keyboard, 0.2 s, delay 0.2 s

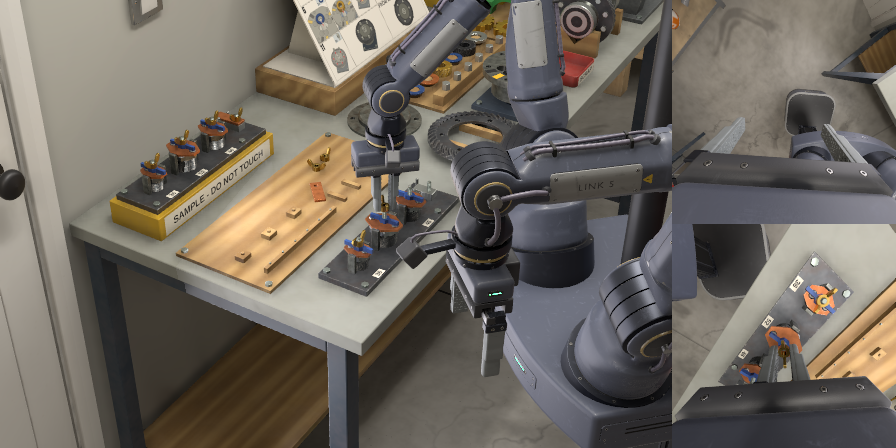R 70 1114 1640, 0 100 0, -98 0 -19, 16. L 156 901 1040, 0 100 0, -21 0 98, 110. Base. Camera 1210, -1 58 82, 100 1 0

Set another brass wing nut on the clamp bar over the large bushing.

R> f4 x16
